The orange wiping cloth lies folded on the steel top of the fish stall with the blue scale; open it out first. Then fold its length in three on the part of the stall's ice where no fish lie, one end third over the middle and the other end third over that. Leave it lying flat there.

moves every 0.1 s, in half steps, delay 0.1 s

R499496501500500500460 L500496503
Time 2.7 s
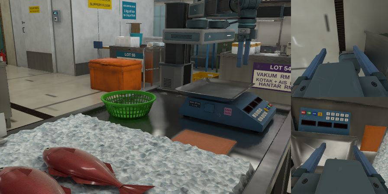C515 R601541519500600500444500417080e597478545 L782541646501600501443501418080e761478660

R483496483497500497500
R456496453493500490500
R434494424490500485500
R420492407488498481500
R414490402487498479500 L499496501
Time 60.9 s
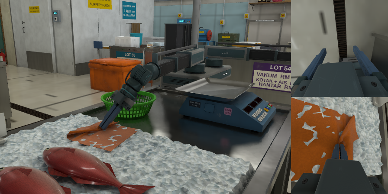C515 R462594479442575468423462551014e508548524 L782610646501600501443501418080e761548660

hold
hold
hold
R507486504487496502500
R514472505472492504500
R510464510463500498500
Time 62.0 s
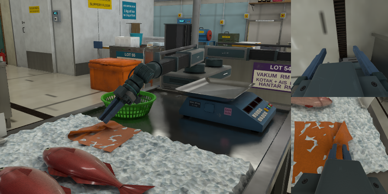C515 R462589481438565456433485572016e511548533 L782610646501600501443501418080e761548660

R470502505493552493500
R472506504497550492500
R476506502498542493500
R482504502500532494500
R490500505500516497500
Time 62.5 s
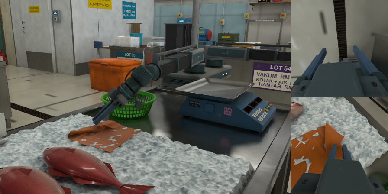C515 R454591481428568484473494596016e508548515 L782610646501600501443501418080e761548660

R497496503499506499500
hold
hold
R494502494490504493500
R490508488481510488500
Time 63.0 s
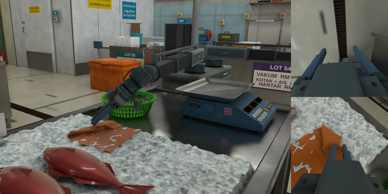C515 R453591481428569487478495597016e507548514 L782610646501600501443501418080e761548660

R490506490484508491500
hold
R500496503499500499497
R500496503500500500500
hold
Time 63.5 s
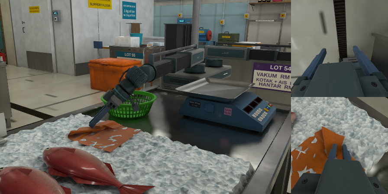C515 R452593480432571484483505598016e504548514 L782610646501600501443501418080e761548660

hold
hold
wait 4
R499498501500500497500
R499502501501500496500
R499504501501500493500
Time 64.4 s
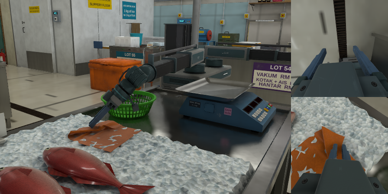C515 R452593480432572485483505598013e504548514 L782610646501600501443501418080e761548660

R499506501501500493500
R500504503500500494500
R500502503500500494500
R500502503501500496500
R499502501501500496500
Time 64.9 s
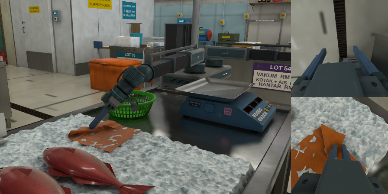C515 R452595480436576485483505598013e501548513 L782610646501600501443501418080e761548660

hold
R499496501500500500500
hold
hold
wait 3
R500498503494500497500
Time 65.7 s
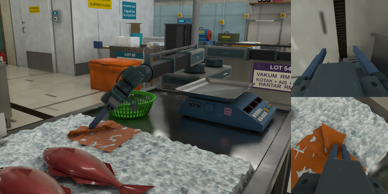C515 R452596479437576485483504598013e501548513 L782610646501600501443501418080e761548660

R500498503489500495500
R500498503490500496500
hold
hold
hold
R500498494507500501540
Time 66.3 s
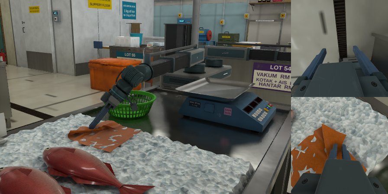C515 R452595480438576481483510598012e501548515 L782610646501600501443501418080e761548660

R501498487511500503540
R502498483510500501540
R502498486507500501540
R503498491503500500538
hold
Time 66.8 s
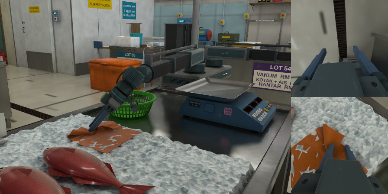C515 R452595476436576487483503598046e501548508 L782610646501600501443501418080e761548660

hold
hold
hold
hold
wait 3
R500484503497500509500
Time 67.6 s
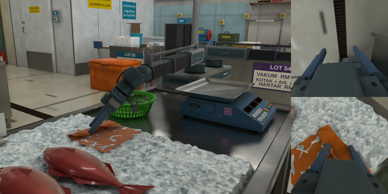C515 R452595476436576487483502598055e502548508 L782610646501600501443501418080e761548660

R500470503495498517500
R500462500494490521500
R499464499493482519500
R499476499495484511500
hold
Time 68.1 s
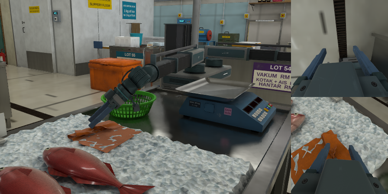C515 R452589476428566478474503596055e506548513 L782610646501600501443501418080e761548660

R499494501
hold
R499496501500498500460
R497496497500484500460
R494496492499470499460
R493496487499458499500
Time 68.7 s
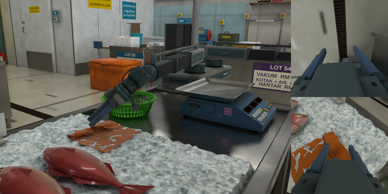C515 R452589475429565473468504595055e506548516 L782610646501600501443501418080e761548660

R493496485499452499500
R493496485499450499467
R493496487499452499500
R494498489500460497500
R494500492500468497500
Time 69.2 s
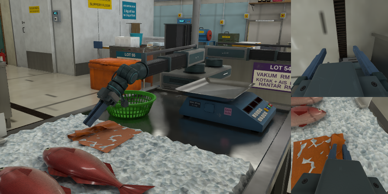C515 R450589471449566444430505571014e492548529 L782610646501600501443501418080e761548660

R498498496501482499500
hold
R501496501
hold
hold
hold
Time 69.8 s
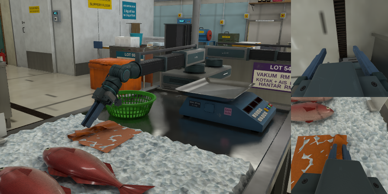C515 R449590469456566440422505563014e489548530 L782610646501600501443501418080e761548660

R500496508499514499500
R500496514499530499500
R502496518499542499500
R501498520500548497500
R499500518501548496500
R499504518503548494500
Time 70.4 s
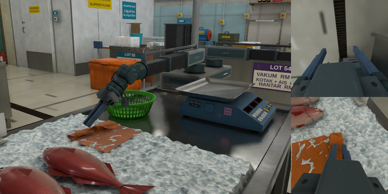C515 R450590473440567456446507584014e499548523 L782610646501600501443501418080e761548660

R499508516501540493500
R497510511501528490500
R499506507501516493500
hold
hold
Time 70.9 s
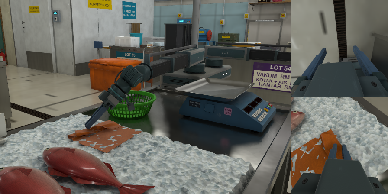C515 R449593475435571474471508595014e500548516 L782610646501600501443501418080e761548660

hold
R500498503
R500500503501500496500
R499504501501500496500
R499504501501498493500
R500504503501498493500
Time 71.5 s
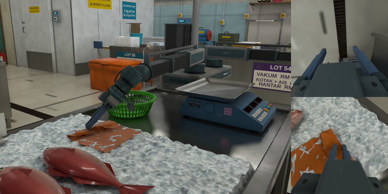C515 R449594475437573475471508595014e499548515 L782610646501600501443501418080e761548660

R500502503501500496497
R499502501501500496500
R499502501501500496500
R500500503
R500500503500500497500
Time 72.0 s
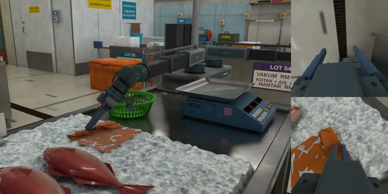C515 R449596476440576475471508595011e497548515 L782610646501600501443501418080e761548660

R500502503501500496500
R499496501500500500500
R500496500
hold
hold
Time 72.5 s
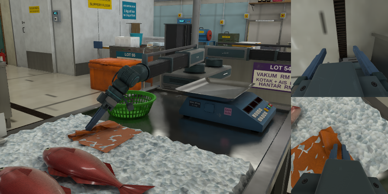C515 R449596476440576475471508595011e497548515 L782610646501600501443501418080e761548660

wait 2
R501496499504500501540
R501496496507500501540
R503496491506500503540
R503496491504500501540
R504498493503500500540
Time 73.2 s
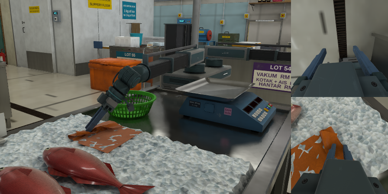C515 R450595474439576479471503596035e498548511 L782610646501600501443501418080e761548660

R503498494503500500540
R500498497501500501530
R499498499500500500500
hold
hold
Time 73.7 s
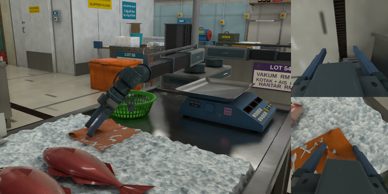C515 R450595473438576480471501596079e499548509 L782610646501600501443501418080e761548660

hold
R503480503496496510500
R509462505494490521500
R519456509492478523500
R526460513492466520500
R534470513493460513500
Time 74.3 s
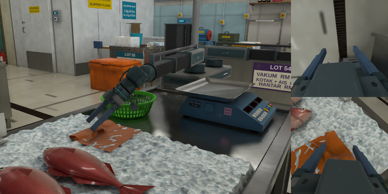C515 R453590474432566469459501591080e505548515 L782610646501600501443501418080e761548660

R543480513496458507500
R551488513499458504500
R553492514499458501500
R544494512499464499500
R533496509500474500500
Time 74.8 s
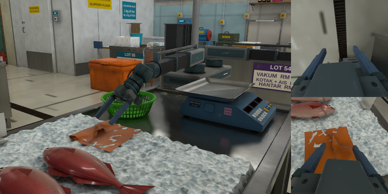C515 R466586477447562442426500568080e510548537 L782610646501600501443501418080e761548660

R518496504500486500500
hold
R500496503
hold
R497500503501496499483
R482518510513484493500
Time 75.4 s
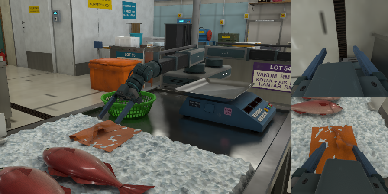C515 R469586477450561439422500563080e510548539 L782610646501600501443501418080e761548660

R468534519521474490500
R474524516515480493500
R490508507
R500498503501498499500
hold
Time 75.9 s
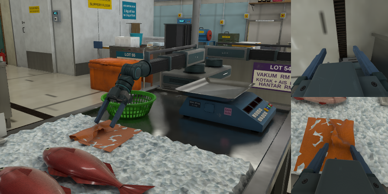C515 R464592480463570440414499551063e499548541 L782610646501600501443501418080e761548660

R500496503
hold
hold
R500498500
R500500497503500500500
R498504496504500498500
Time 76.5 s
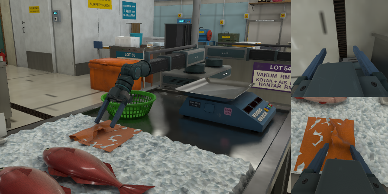C515 R464592479463571440414499551063e499548540 L782610646501600501443501418080e761548660

R500506497506500497500
R500506500504500496500
R500504503504500496500
R499502501504500498500
R499502501504500498500
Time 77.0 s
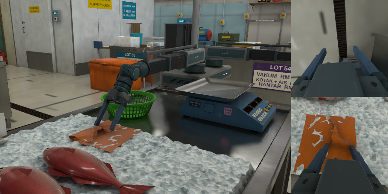C515 R464594479465574443414499551063e498548537 L782610646501600501443501418080e761548660

R500502503503500497500
R500500503503500497500
R500500503
R501500501504500498500
R500502503
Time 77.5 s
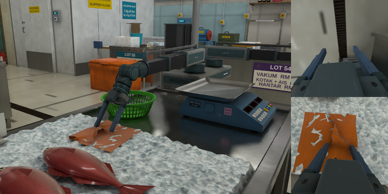C515 R464596479466577445414499551063e497548536 L782610646501600501443501418080e761548660

R499498501500500500500
hold
hold
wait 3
R503498500500500500517
R507498498
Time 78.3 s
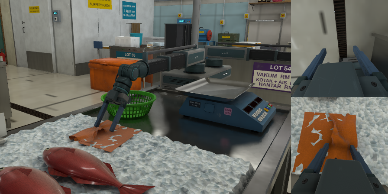C515 R464596479466577445414499551063e497548536 L782610646501600501443501418080e761548660

R510498495
R508498497
R504498498
hold
hold
hold
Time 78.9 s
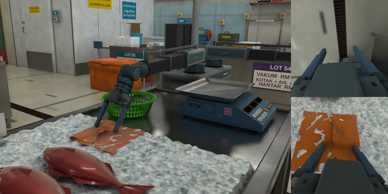C515 R466596478466577445414499551080e498548535 L782610646501600501443501418080e761548660

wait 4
R501482501490500505500
R503470500482500508500
R503474500486500506500
R501486501
hold
hold
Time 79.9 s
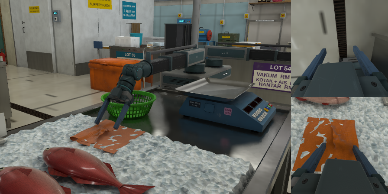C515 R466592477464570439414500551080e501548539 L782610646501600501443501418080e761548660

R531488482494500503460
R564480459490500505460
R589486441494498503460
R592498435501498499500
R578510444506498494460
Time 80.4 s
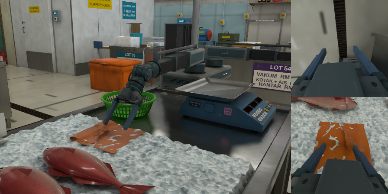C515 R480590467463567436414500551067e515548530 L782610646501600501443501418080e761548660

R560514460508498491468
R532508481505500491500
R510500495501500496500
hold
hold
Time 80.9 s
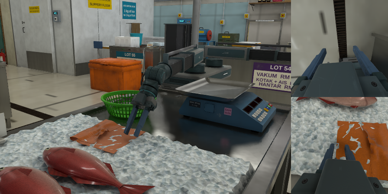C515 R491593460467572439414502550028e520548523 L782610646501600501443501418080e761548660

hold
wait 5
R496496502
R494500497503500500500
R494502497504500498500
R497504497504500496500
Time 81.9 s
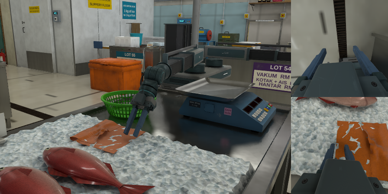C515 R490593460467573440414502550028e519548522 L782610646501600501443501418080e761548660

R499504501504500496500
R500504503504500498500
R500502503504500498500
R500502503506500497500
R497504503
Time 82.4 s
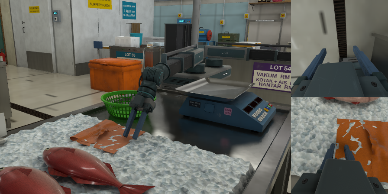C515 R490596459469576443414502550028e518548519 L782610646501600501443501418080e761548660

R500496503500500500500
hold
hold
R499496501
hold
hold
